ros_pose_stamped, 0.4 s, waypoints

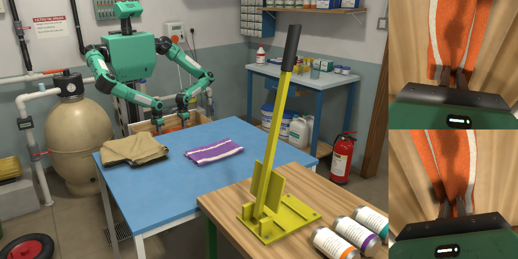R 411 19 720, 0 0 -100, 100 -2 0, 16. L 415 206 719, 1 2 -100, -100 3 -1, 15. Base. Camera 2195 -672 1586, -80 43 -41, 49 87 -5
right_pose: {position: {x: 0.4113, y: 0.0186, z: 0.7204}, orientation: {x: 0.716, y: 0.698, z: 0.001, w: 0.000}}
right_gripper: {position: 0.0158}
left_pose: {position: {x: 0.4149, y: 0.2063, z: 0.7192}, orientation: {x: -0.697, y: 0.717, z: 0.003, w: 0.008}}
left_gripper: {position: 0.0148}
base: {forward: 0.0000, left: 0.0000, turn_left: 0.000}

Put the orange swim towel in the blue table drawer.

right_pose: {position: {x: 0.4087, y: 0.0178, z: 0.7185}, orientation: {x: 0.716, y: 0.698, z: 0.001, w: 0.000}}
right_gripper: {position: 0.0295}
left_pose: {position: {x: 0.4123, y: 0.2067, z: 0.7186}, orientation: {x: -0.697, y: 0.717, z: 0.004, w: 0.007}}
left_gripper: {position: 0.0289}
